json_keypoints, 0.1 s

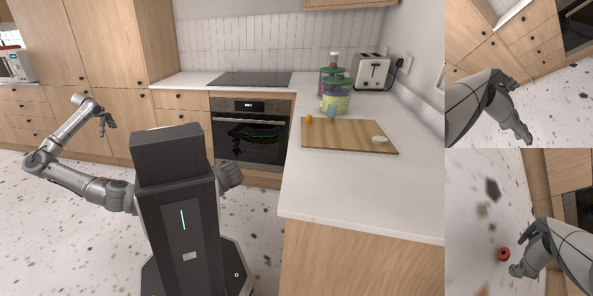R 529 -182 62, -15 -54 -82, 96 -27 0, 33, tips 13 17 134, 16 85 135, 7 47 80, -10 44 72. L 623 320 804, 0 0 -100, -94 34 0, 104, tips 9 10 133, 25 -112 135, 6 -113 135, -11 -113 131. Base. Camera -737 -3 1311, 85 -21 -47, -27 -96 -6
{"right": {"points": [547.0, -116.6, 161.1, 502.9, -174.7, 62.2, 554.1, -189.1, 62.2], "thumb": [13.0, 16.7, 134.0], "index": [16.3, 84.9, 135.5], "middle": [6.6, 47.2, 80.3], "ring": [-10.5, 44.0, 71.6]}, "left": {"points": [623.1, 320.0, 924.1, 564.9, 340.6, 804.0, 681.2, 298.5, 804.1], "thumb": [8.8, 10.0, 133.1], "index": [24.9, -112.5, 134.8], "middle": [6.5, -112.6, 135.3], "ring": [-11.3, -113.3, 131.3]}, "base": [0.0, 0.0, 0.000]}

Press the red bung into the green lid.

{"right": {"points": [546.1, -116.5, 159.3, 502.7, -175.2, 60.4, 554.1, -189.1, 60.4], "thumb": [12.7, 16.8, 134.0], "index": [16.4, 85.1, 135.5], "middle": [7.0, 46.6, 80.3]}, "left": {"points": [623.1, 319.9, 924.1, 564.9, 340.5, 804.1, 681.2, 298.5, 804.2]}}
